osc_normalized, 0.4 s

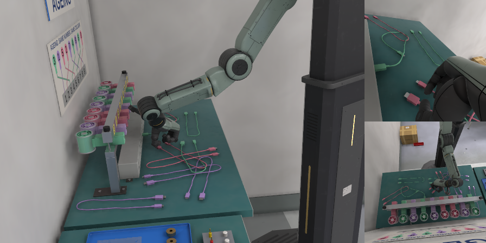R 385 421 24, 29 8 -95, 26 -97 0, 3, tips 22 40 128, 24 73 130, 7 52 89, -13 48 80. Base. Camera -916 1089 713, 80 -47 -38, -53 -84 -7

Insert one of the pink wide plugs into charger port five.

[0.006, 0.004, -0.147, 0.001, -0.002, -0.025, 0.94, 0.000, 0.000, 0.000, 0.000, 0.000, 0.000, 0.000, 0.000, 0.000, 0.000, 0.000, 0.000, 0.000, 0.000, 0.000]
